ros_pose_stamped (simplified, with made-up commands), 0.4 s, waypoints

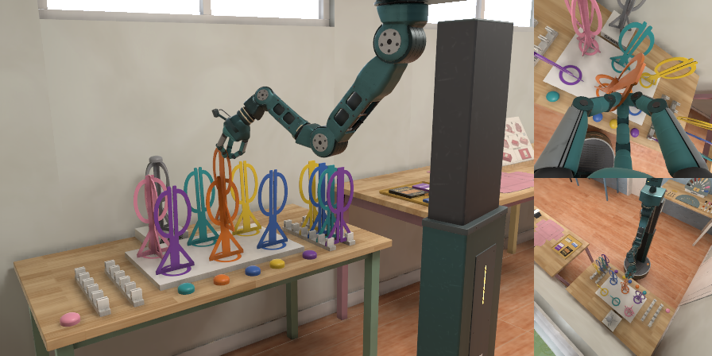R 675 87 1125, 58 -10 -81, -17 -98 -1, 0, tips 0 -11 152, 6 3 151, -6 3 150. Base. Camera -618 1148 1416, 70 -68 -22, -70 -72 -2
pose: {position: {x: 0.6752, y: 0.0871, z: 1.1248}, orientation: {x: 0.948, y: -0.085, z: 0.307, w: 0.023}}
gripper: {position: 0.0000}
thumb: {thumb_x: 0.0000, thumb_y: -0.0107, thumb_z: 0.1515}
index: {index_x: 0.0055, index_y: 0.0032, index_z: 0.1513}
middle: {middle_x: -0.0060, middle_y: 0.0035, middle_z: 0.1502}
base: {forward: 0.0000, left: 0.0000, turn_left: 0.000}

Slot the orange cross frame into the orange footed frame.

pose: {position: {x: 0.6719, y: 0.0882, z: 1.0680}, orientation: {x: 0.947, y: -0.083, z: 0.309, w: 0.027}}
gripper: {position: 0.0238}
thumb: {thumb_x: 0.0020, thumb_y: 0.0192, thumb_z: 0.1305}
index: {index_x: -0.0180, index_y: -0.0198, index_z: 0.1267}
middle: {middle_x: 0.0120, middle_y: -0.0105, middle_z: 0.1352}
